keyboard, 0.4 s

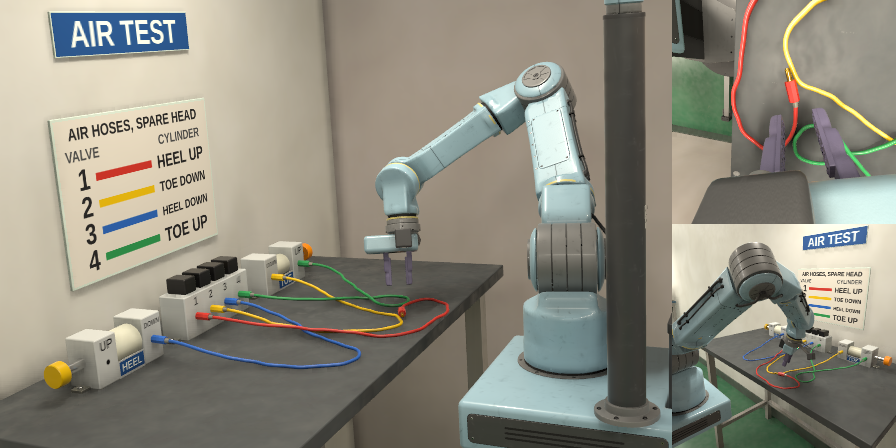R 105 457 1672, -2 95 -31, -100 0 7, 27. Base. Camera 1346, -1 20 98, 100 7 0

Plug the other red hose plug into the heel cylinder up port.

> a1 f18 s10 q2 x7
